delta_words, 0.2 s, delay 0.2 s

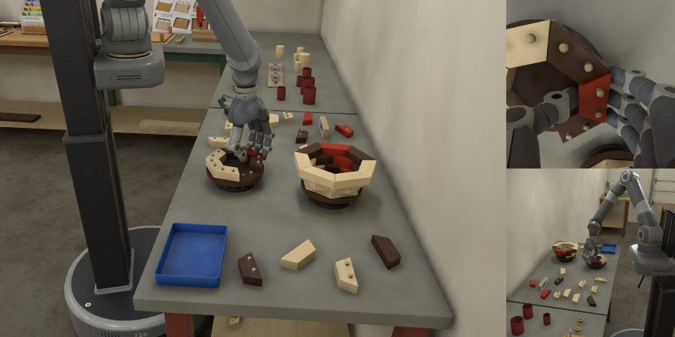R 5 538 1036, 7 100 0, 67 -5 74, 27, tips 0 -24 173, 30 26 179, 0 26 179, -30 27 178. Base. Camera 610, 1 49 87, 100 -3 0

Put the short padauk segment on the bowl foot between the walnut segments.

R right 2 down 1 near 1 tipaway 0 close 15t500523492i500481494m500483495r500483495 B500500500
